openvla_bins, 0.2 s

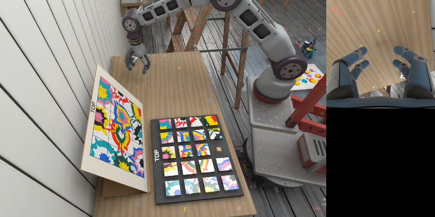R -127 -212 1020, 0 63 78, -93 -28 23, 60, tips 19 -38 146, 18 38 147, -18 38 146, -18 -38 146. Camera 746, -1 -63 -78

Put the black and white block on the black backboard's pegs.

112 95 154 128 128 128 122 128 128 128 128 128 128 128 128 128 128 128 128
